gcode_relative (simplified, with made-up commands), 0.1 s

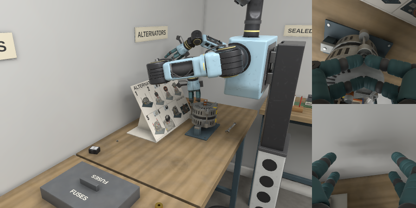R 586 -301 330, 78 -9 -61, -11 -99 0, 87, tips 19 -52 131, 19 52 131, -19 52 131, -19 -52 131. L 299 -47 140, -16 -5 -99, 34 -94 0, 0, tips 19 8 109, 19 -8 109, -19 -5 107, -19 5 107. Base. Camera -151 1065 565, 50 -79 -34, -85 -53 0

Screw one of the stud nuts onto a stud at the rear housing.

T1 G91 G1 X0.0 Y0.0 Z0.0 A0.0 B0.0 C0.0 S86.6
T2 G91 G1 X0.0 Y3.5 Z0.1 A-0.1 B0.2 C-12.3 S0.0
